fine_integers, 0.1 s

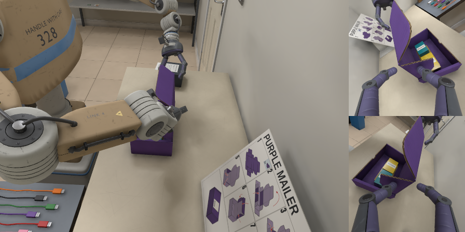R 454 -119 198, 11 78 -61, 86 24 45, 44, tips 0 -31 146, 0 30 146. L 454 115 198, 11 -79 -61, -86 23 -45, 43, tips 0 30 146, 0 -29 146. Base. Camera 460 -692 702, 1 75 -66, 100 4 6
45432,-11886,19755,-13281,-21674,-11404,4357,0,-3052,14597,0,2965,14628,45387,11506,19805,13296,-21598,11431,4312,0,3028,14590,0,-2944,14615,0,0,0

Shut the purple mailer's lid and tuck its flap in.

44146,-10351,19500,-11765,-23157,-11237,4377,0,-3076,14609,0,2911,14624,44103,9985,19561,11723,-23132,11294,4318,0,3054,14601,0,-2955,14612,-9,3,5
